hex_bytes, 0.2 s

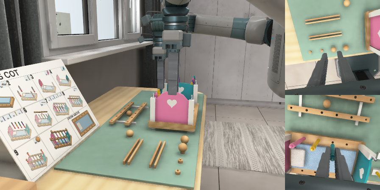R 78 232 1080, 1 100 0, 25 0 97, 12. L 89 167 730, 0 100 0, 25 0 97, 26. Base. Camera 374, 0 24 97, 100 0 0

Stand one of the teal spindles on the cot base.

7F9803844800800800FFF800800800800800800CBA800800800
